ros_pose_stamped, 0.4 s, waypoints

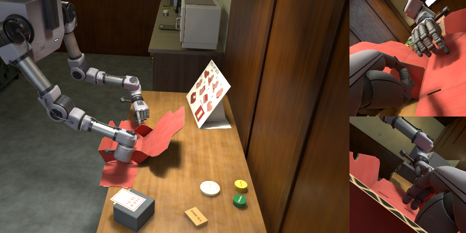R 427 -4 813, -14 57 -81, -11 80 59, 51, tips 16 15 122, 23 80 126, 5 80 125, -14 81 122, -35 81 109. L 448 177 826, 24 -41 -88, -43 77 -47, 0, tips 33 -78 95, 26 -109 122, 5 -40 64, -11 -37 58, -27 -36 55. Base. Camera 878 -1340 1763, -14 86 -49, 98 18 5
right_pose: {position: {x: 0.4273, y: -0.0038, z: 0.8128}, orientation: {x: 0.075, y: -0.948, z: -0.305, w: 0.049}}
right_gripper: {position: 0.0507}
right_thumb: {thumb_x: 0.0156, thumb_y: 0.0146, thumb_z: 0.1217}
right_index: {index_x: 0.0235, index_y: 0.0802, index_z: 0.1257}
right_middle: {middle_x: 0.0050, middle_y: 0.0802, middle_z: 0.1252}
right_ring: {ring_x: -0.0138, ring_y: 0.0810, ring_z: 0.1217}
right_little: {little_x: -0.0351, little_y: 0.0808, little_z: 0.1093}
left_pose: {position: {x: 0.4481, y: 0.1772, z: 0.8255}, orientation: {x: -0.244, y: 0.938, z: -0.236, w: 0.065}}
left_gripper: {position: 0.0000}
left_thumb: {thumb_x: 0.0329, thumb_y: -0.0779, thumb_z: 0.0949}
left_index: {index_x: 0.0263, index_y: -0.1088, index_z: 0.1217}
left_middle: {middle_x: 0.0050, middle_y: -0.0401, middle_z: 0.0639}
left_ring: {ring_x: -0.0112, ring_y: -0.0374, ring_z: 0.0585}
left_little: {little_x: -0.0268, little_y: -0.0361, little_z: 0.0546}
base: {forward: 0.0000, left: 0.0000, turn_left: 0.000}

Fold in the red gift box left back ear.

right_pose: {position: {x: 0.4227, y: -0.0034, z: 0.8089}, orientation: {x: 0.078, y: -0.947, z: -0.308, w: 0.050}}
right_gripper: {position: 0.0582}
right_thumb: {thumb_x: 0.0178, thumb_y: 0.0078, thumb_z: 0.1228}
right_index: {index_x: 0.0239, index_y: 0.0808, index_z: 0.1257}
right_middle: {middle_x: 0.0050, middle_y: 0.0807, middle_z: 0.1252}
right_ring: {ring_x: -0.0142, ring_y: 0.0810, ring_z: 0.1216}
left_pose: {position: {x: 0.4585, y: 0.2194, z: 0.7987}, orientation: {x: -0.202, y: 0.955, z: -0.214, w: 0.021}}
left_thumb: {thumb_x: 0.0328, thumb_y: -0.0788, thumb_z: 0.0940}
left_index: {index_x: 0.0264, index_y: -0.1089, index_z: 0.1217}
left_middle: {middle_x: 0.0050, middle_y: -0.0401, middle_z: 0.0641}
left_ring: {ring_x: -0.0110, ring_y: -0.0376, ring_z: 0.0591}
left_little: {little_x: -0.0268, little_y: -0.0362, little_z: 0.0548}
base: {forward: 0.0007, left: 0.0006, turn_left: 0.000}
